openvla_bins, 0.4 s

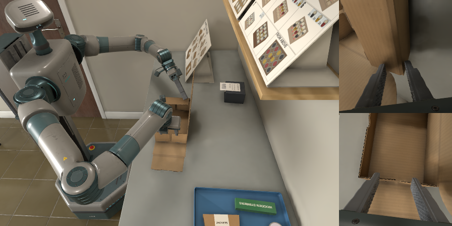R -3 91 1012, 11 37 92, 99 6 -15, 64. L 88 -87 1191, 45 89 -2, 14 -5 99, 39. Base. Camera 845, -5 -72 -69

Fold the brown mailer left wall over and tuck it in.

128 128 128 128 128 128 129 127 151 127 175 138 87 94 128 128 128
